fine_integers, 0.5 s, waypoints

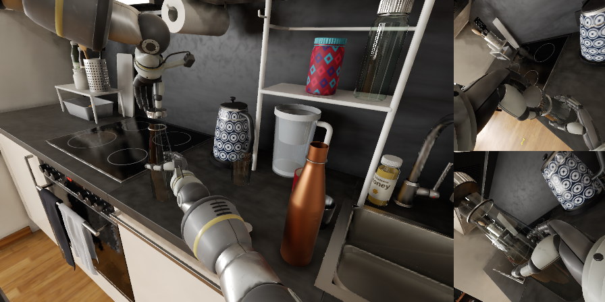R 551 392 119, -16 99 0, 99 16 0, 66, tips 13 -4 104, 18 74 105, 3 75 105, -10 75 102, -23 78 91. L 553 383 266, -1 0 -100, -51 -86 0, 42, tips 12 -13 105, 18 -67 105, 3 -67 105, -10 -58 102, -23 -61 92. Camera 163 -94 433, 76 50 -43, 56 -83 3
55149,39171,11946,-10879,-12855,-10859,6576,1292,-391,10411,1767,7437,10547,340,7453,10538,-1048,7457,10224,-2303,7814,9053,55276,38296,26563,-30295,8250,101,4170,1211,-1269,10461,1800,-6740,10545,315,-6658,10547,-1014,-5822,10217,-2256,-6054,9215

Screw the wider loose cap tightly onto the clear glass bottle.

55006,39096,11215,-10883,-12844,-10851,4572,1516,4621,9490,1754,5214,10353,332,6371,10344,-1058,7020,10220,-2312,7750,9094,55252,38290,26580,-30292,8250,98,2670,1394,-4503,9553,1645,-4798,10129,371,-5443,10241,-1062,-5705,10118,-2261,-6036,9214
